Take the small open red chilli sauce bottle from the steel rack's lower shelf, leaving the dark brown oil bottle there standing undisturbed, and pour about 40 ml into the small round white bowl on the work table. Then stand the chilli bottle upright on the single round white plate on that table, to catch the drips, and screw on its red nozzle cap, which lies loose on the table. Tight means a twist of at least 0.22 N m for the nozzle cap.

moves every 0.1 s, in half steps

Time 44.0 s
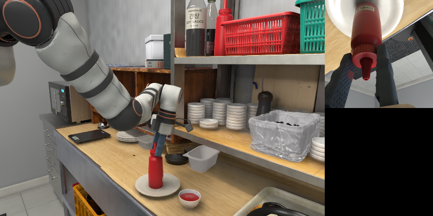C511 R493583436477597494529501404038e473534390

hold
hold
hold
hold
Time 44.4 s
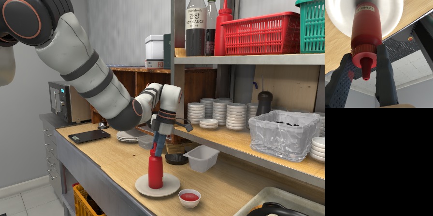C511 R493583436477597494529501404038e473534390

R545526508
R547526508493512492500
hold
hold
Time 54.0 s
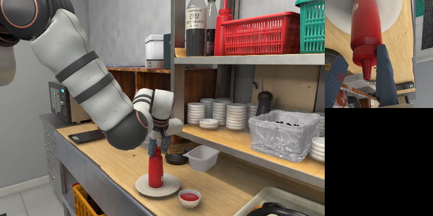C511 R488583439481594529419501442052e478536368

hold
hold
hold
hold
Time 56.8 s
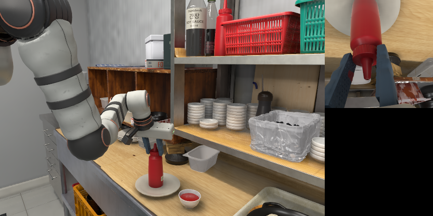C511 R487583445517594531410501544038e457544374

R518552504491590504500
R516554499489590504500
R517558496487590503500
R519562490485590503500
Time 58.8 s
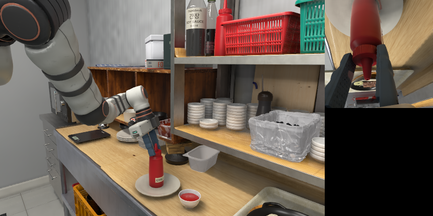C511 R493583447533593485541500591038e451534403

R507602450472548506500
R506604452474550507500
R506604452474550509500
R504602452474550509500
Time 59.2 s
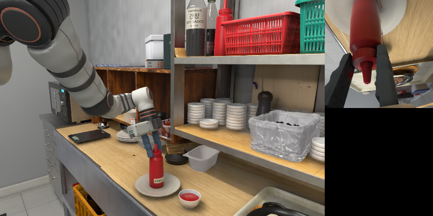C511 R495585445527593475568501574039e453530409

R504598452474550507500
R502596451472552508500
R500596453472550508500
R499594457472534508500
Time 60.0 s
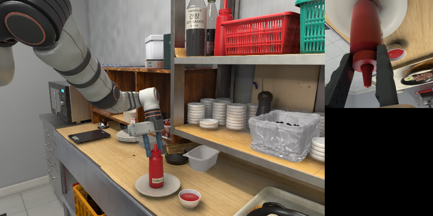C511 R496585445517594471587500550038e456526412

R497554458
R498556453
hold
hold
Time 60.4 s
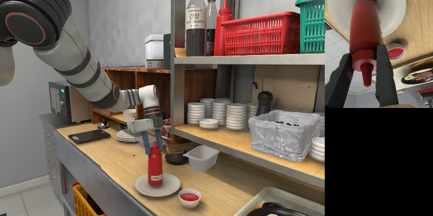C511 R495583446517594471587500549040e456526412

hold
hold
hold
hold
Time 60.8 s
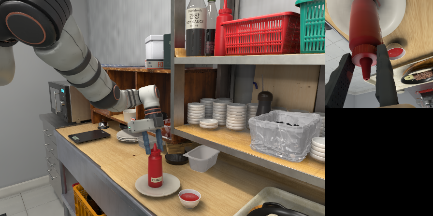C511 R495583446517594471587500549040e456526412

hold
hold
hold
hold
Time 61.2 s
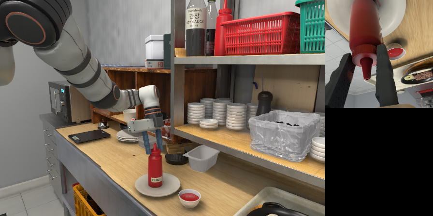C511 R495583446517594471587500550039e456526412

hold
hold
hold
hold
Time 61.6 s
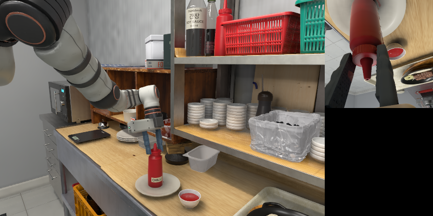C511 R495583446517594471587500550038e456526412

hold
hold
R500570451468508507521
hold
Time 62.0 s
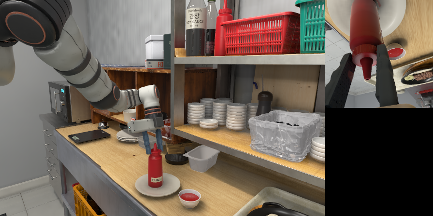C511 R495583446517594471587500549039e456526412

hold
hold
hold
R500570453
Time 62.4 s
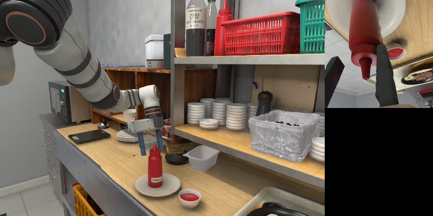C511 R495583446517594471587500549059e456526412

R502568453
R504566454
R506566454
hold
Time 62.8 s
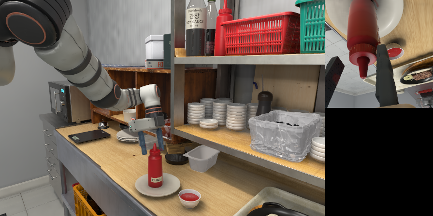C511 R496582447517594471587499549059e457525413

hold
hold
hold
R500572451465508509500
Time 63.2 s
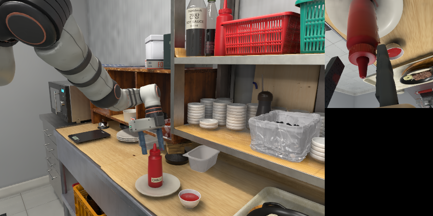C511 R496582446517594471587499550059e457525413

hold
R503572449
hold
hold
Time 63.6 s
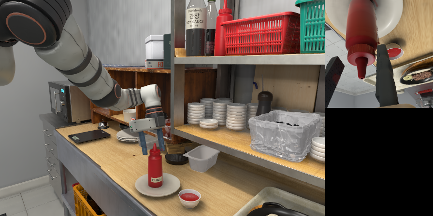C511 R497583446517594471587500550059e457525413

hold
hold
hold
hold
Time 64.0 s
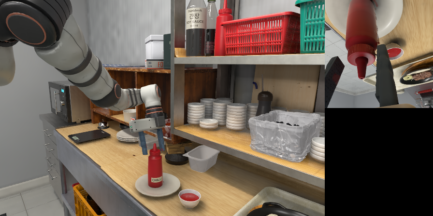C511 R497583446517594471587500550059e457525413

hold
R498566451
R498562451e517542438
R500564451
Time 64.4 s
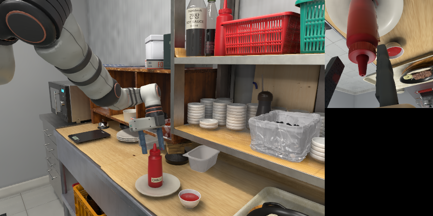C511 R496582446517594471587500550059e457524413

hold
hold
hold
hold
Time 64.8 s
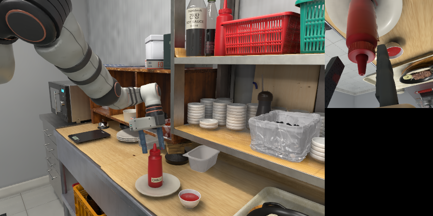C511 R497581446517594471587500550059e457524413

hold
hold
hold
R502568451473510511500
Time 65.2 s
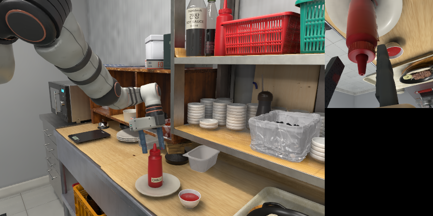C511 R497581447517595472587500549059e457524413

R507564450481510514500
R511554449492510519500
R518540453502512521500
R528512455510512519500
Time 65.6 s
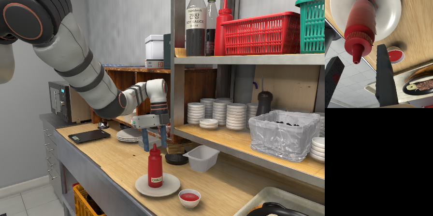C511 R499578444508599486588500548059e462530403

R551478464516512510500
R540464484521510507500
R512462511527508510500
R498466528528506510500
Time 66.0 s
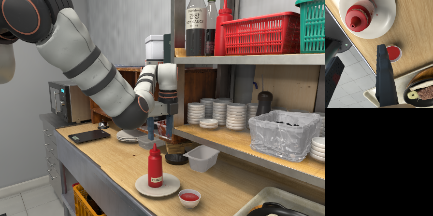C511 R503564438498600506587499548059e477531386

R478480536522504511500
R468500542512504511500
R463518549
hold
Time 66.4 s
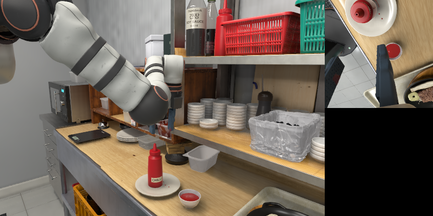C511 R503559435494599511587500549059e488525376

hold
hold
R465532556
hold
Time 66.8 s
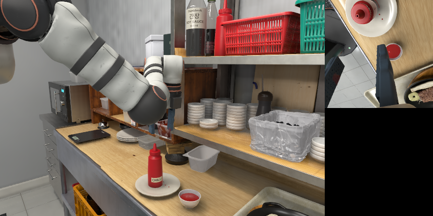C511 R503559435494599511587500549059e488525377

hold
hold
hold
R466530554
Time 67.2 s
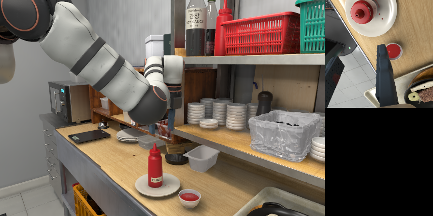C511 R503559435494599511587500549059e488525377

hold
hold
hold
hold
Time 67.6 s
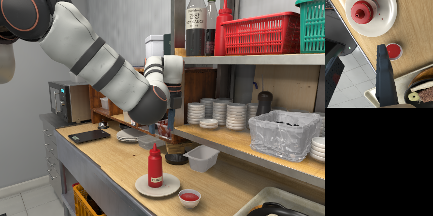C511 R503559435494599511587500549059e488525377

hold
hold
hold
hold
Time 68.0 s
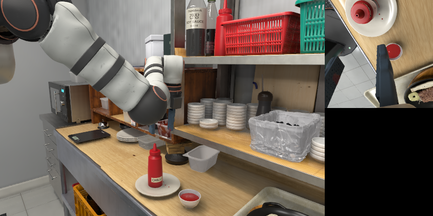C511 R503559435494599511587500549059e488525377

hold
hold
hold
hold
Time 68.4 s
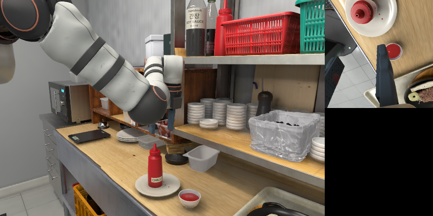C511 R503559435494599511587500549059e488525377

hold
hold
hold
hold
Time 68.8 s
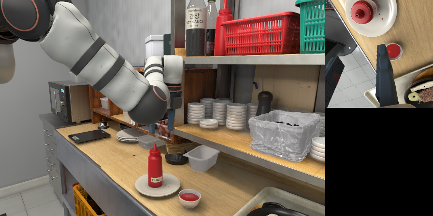C511 R503559435494599511587500549059e488525377

hold
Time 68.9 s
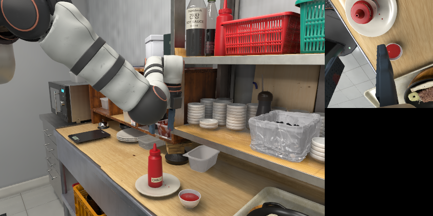C511 R503559435494599511587500549059e488525377

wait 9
R465530556
hold
hold
hold
R466530554
done
